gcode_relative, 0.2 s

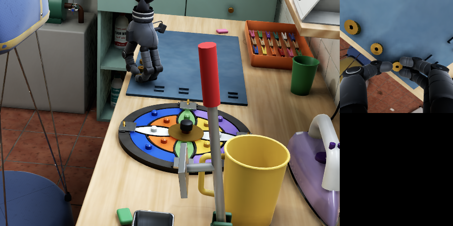R 544 -111 854, -1 0 -100, 74 -67 0, 14, tips 0 -20 158, 15 17 160, -15 17 160. Base. Camera 869 -1579 1522, -14 88 -46, 98 19 7

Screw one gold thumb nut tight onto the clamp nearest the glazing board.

G91 G1 X0.0 Y-0.3 Z0.3 A0.0 B0.0 C0.0 S0.0
M100 (index) 0.0 -1.2 0.0
M100 (middle) 0.0 -1.3 0.0
